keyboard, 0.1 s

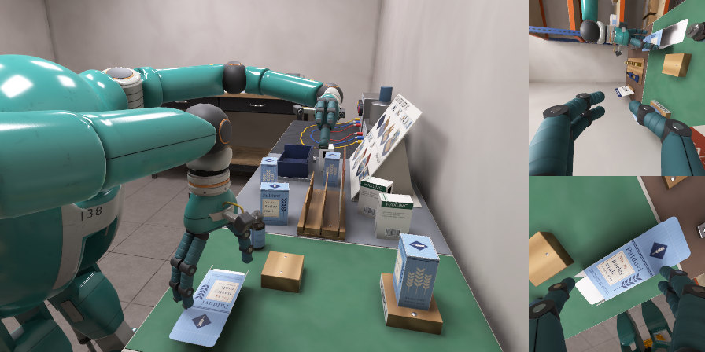R -71 340 465, 4 100 -1, -66 2 -75, 118, tips 0 -68 146, 12 67 147, -12 67 147. L 129 161 715, -21 17 -96, 5 98 17, 33, tips 0 26 146, 12 -25 147, -12 -24 147. Base. Camera 411, 0 35 94, 100 -1 0

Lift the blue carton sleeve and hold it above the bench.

R> f1 w1 i1 e11 L> x1
